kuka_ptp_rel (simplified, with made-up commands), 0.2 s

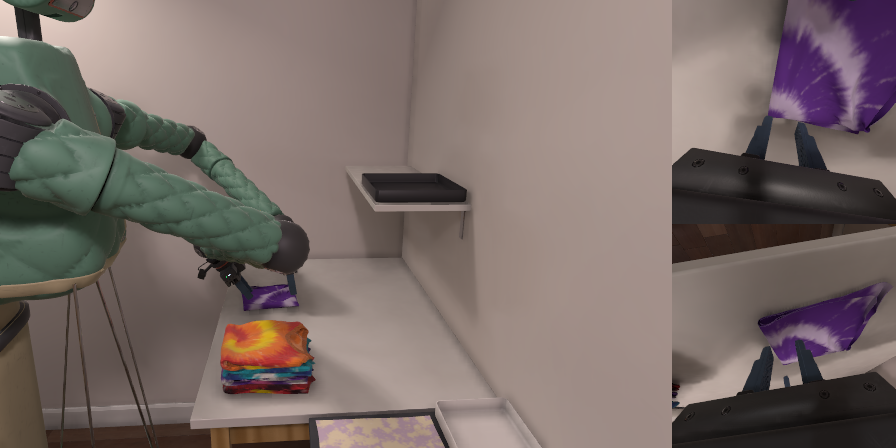R joints 62 -17 -114 91 -149 91 -60, 444 412 835, 56 5 -83, -2 100 5, 32. L joints 60 71 -97 117 55 -58 58, 586 416 838, 16 -1 -99, -1 100 -1, 32. Torso joints 840. Base. Camera 442 -1033 1472, 19 94 -27, 98 -19 2

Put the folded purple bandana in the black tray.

R: PTP_REL {A1 -0.10, A2 -0.22, A3 -1.39, A4 -0.23, A5 -0.50, A6 1.93, A7 -0.12}
L: PTP_REL {A1 -1.03, A2 -0.97, A3 -0.12, A4 0.66, A5 -4.40, A6 0.18, A7 3.25}
SET_torso({t1 1.8})
